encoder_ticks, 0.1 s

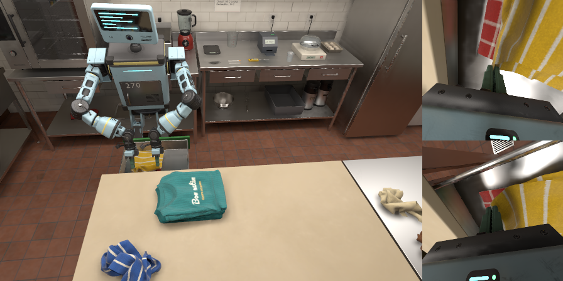R joints 86 18 -112 89 47 -60 6, 490 -73 775, 36 0 -93, -93 10 -36, 2. L joints 95 16 -126 90 -129 52 8, 486 82 775, 36 -1 -93, -93 1 -36, 3. Torso joints 490. Base. Camera 1651 251 2004, -74 11 -67, 12 99 3
3023,2258,773,3056,2581,1362,2112,2,3126,2225,619,3076,582,2638,2137,3,490,0,0,2048

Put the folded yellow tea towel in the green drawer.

3010,2246,764,3024,2542,1381,2111,0,3108,2218,618,3047,540,2628,2151,5,490,0,0,2048
